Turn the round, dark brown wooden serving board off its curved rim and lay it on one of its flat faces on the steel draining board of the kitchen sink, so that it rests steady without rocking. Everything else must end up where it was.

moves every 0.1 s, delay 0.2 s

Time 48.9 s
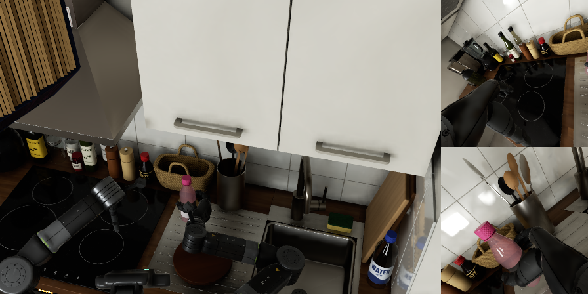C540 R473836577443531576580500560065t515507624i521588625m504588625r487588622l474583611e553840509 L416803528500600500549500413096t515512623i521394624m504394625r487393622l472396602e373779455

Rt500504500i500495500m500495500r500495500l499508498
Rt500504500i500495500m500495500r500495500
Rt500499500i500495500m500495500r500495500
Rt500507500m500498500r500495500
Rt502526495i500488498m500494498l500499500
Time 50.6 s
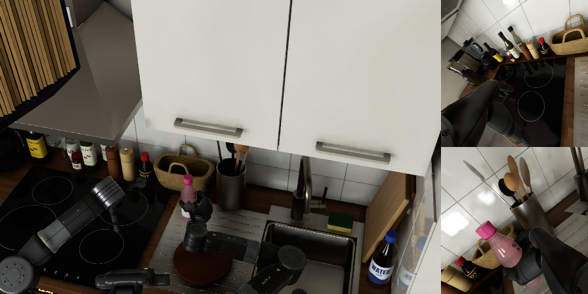C540 R474834576443531576580500560048t515516624i520579625m503579625r487578622l472586610e554839508 L416803529500600500549500413096t515512623i521394624m504394625r487393622l472396602e373779455

R547482479494505496500
R551484479493506495500
R551487481493506495500
R554488486494507496500e527458442
R555492492495508496500
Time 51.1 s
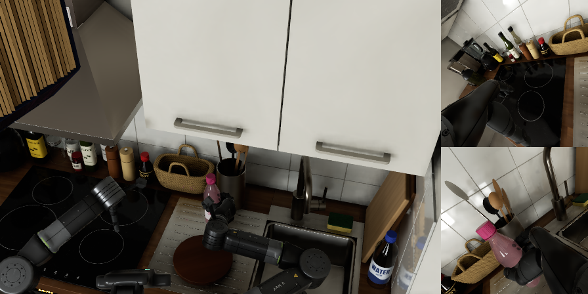C540 R497826566452543577585501553048t515516624i520579625m503579625r487578622l472585610e568823493 L417802528500600500549500413096t515512623i521394624m504394625r487393622l472396602e373779455

R554497502500512499500
R551502511504515501500
R548506520507516502500
R545507526507517502500
R539509533506518502500
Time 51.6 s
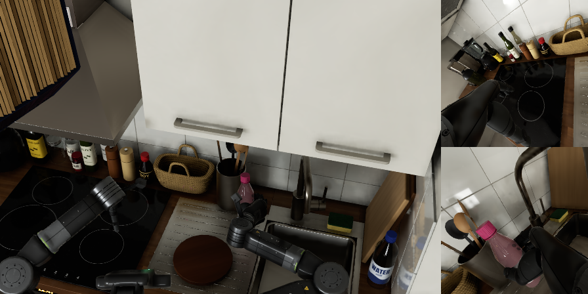C540 R525825566469545584594500535048t515516624i520579625m503579625r487578622l472585610e577807469 L416802528500600500549500413096t515512623i521394624m504394625r487393622l472396602e373779455

R530509540504519501500
R520510548502520500500t503546483r501493499l500499500
R511511549501519500500
R505512538501513501500
R503510523501507500500
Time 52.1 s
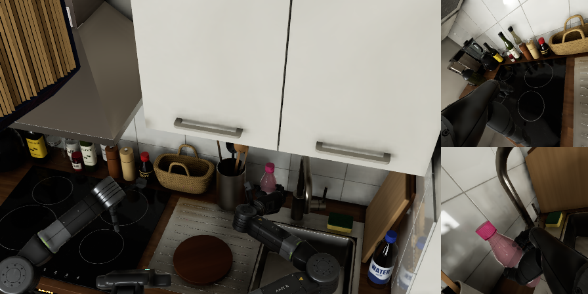C540 R543830584494538592600500507048t515516624i520579625m503579625r487578622l472585610e573815482 L417802528500600500549500413096t515512623i521394624m504394625r487393622l472396602e373779455

R502506510
R501504504500501500500
R499502501
hold
hold
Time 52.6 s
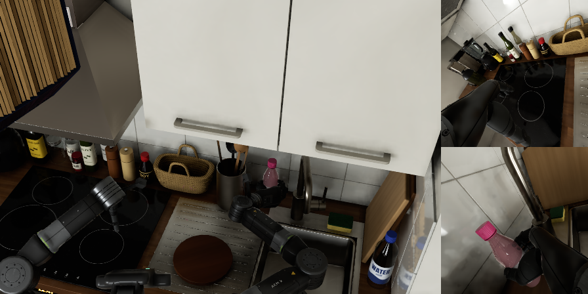C540 R546836597505537593600500494048t514516624i520579625m503579625r487578622l472584610e567825494 L416802528500600500549500413096t515512623i521394624m504394625r487393622l472396602e372779455

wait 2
R499500499t501525495i500486498m501492499r501496499
Rt499500500i500499500m500499500r500499500
Rt500499500i500501500m500501500r500501500l500501500
Rt500499500i500502500m500502500r500502500
Rt500500499i500503500m500503500r500503500l501500501
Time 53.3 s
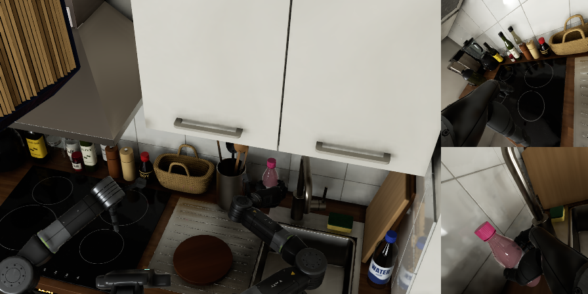C540 R546836597506537593600500494051t514513625i520579625m504580626r487578622l472584610e567825495 L416802528500600500549500413096t515512623i521394624m504394625r487393622l472396602e373779455

Rt500499500i500503500m500503500r500503500l501501500
R500498499t500491500i500508500m500508500r500508500l500507498
Rt501488500i500512500m500512500r500512500l500510496
hold
Ri501504500m500504500l500507497
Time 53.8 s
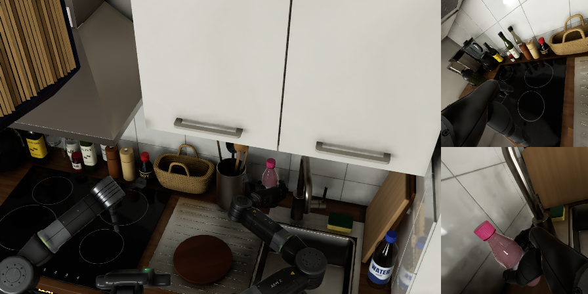C540 R546837597505538593600500494059t514510624i520584626m504585626r487583622l473586610e567825495 L416803528500600500549500413096t515512623i521394624m504394625r487393622l472396602e373779455

Rt500499500i501500500m500499500l499506498
Rl499504498
R499497495501499500500i500499500l499501499
R497495487501498500500l500498501
R495492478501497500500
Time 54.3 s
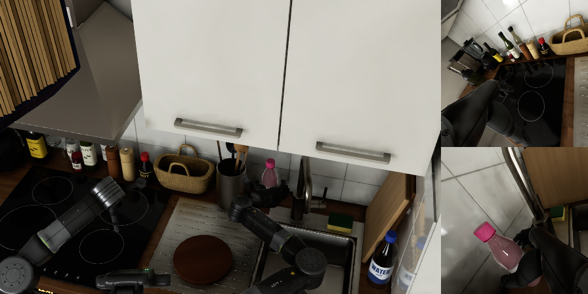C540 R546837597505537593600500494077t515501624i521593626m504593626r487593622l473596606e567825495 L416803528500600500549500413096t515512623i521394624m504394625r487393622l472396602e373779455

R492490470502495500500
R491488466502493500500t500499500i500501500m500502500r501501500l500501500
R490487464501491500500l500501500
R488486464500488500500t500496500i500504500m500504500r500504500l500503499
R486485463499485499500e513475458
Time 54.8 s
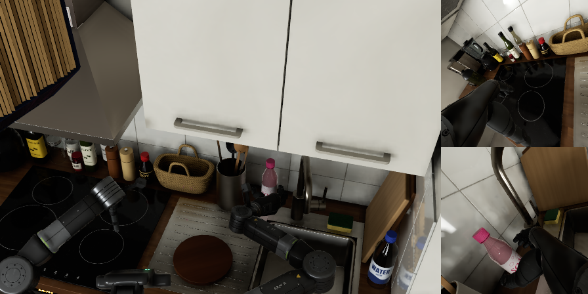C540 R542833584497535594600500503077t515501624i521593626m504593626r487594622l473595607e572818486 L416802528500600500549500413096t515512623i521394624m504394625r487393622l472396602e372779455

R484484463498484499500t500495500i500505500m500504500r500505500l500504498e512483456
R484484462498483500500t500496500i500504500m500504500r500504500l500504498e512492452
R486486466498484500500t500496500i500504500m500505500r500505500l499505498e509498455
R489487472499487500500t500497500i500503500e507505463
R492492482499492500500e504506478
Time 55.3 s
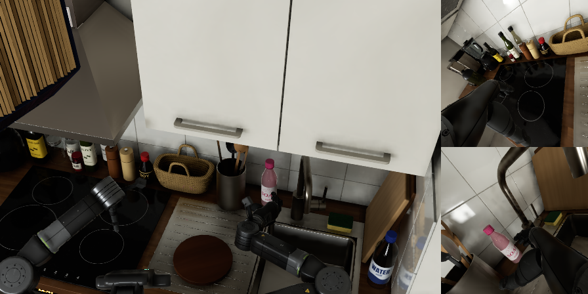C540 R533826566473537589596500529090t515494624i521600626m503599626r487600622l473598605e578807465 L416803528500600500549500413096t515512623i521394624m504394625r487393622l472396602e373779455

R495495492500496500500
hold
hold
hold
hold
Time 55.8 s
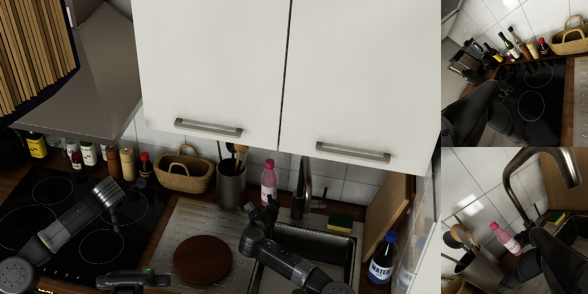C540 R530823559464537586592500538095t515492624i521602625m503602626r487602622l472602604e579809455 L416802528500600500549500413096t515512623i521394624m504394625r487393622l472396602e373779455

hold
hold
hold
hold
hold
